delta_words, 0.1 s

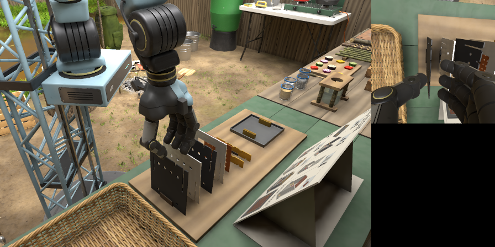R -37 407 522, 5 100 4, 70 -7 71, 20, tips 0 -23 176, 30 21 179, 0 20 178, -30 20 178. Camera 610, 0 55 84, 100 -1 0

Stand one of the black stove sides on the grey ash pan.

R left 3 down 1 near 1 tipaway 0 close 1t500501500i500500500m500500500r500500500
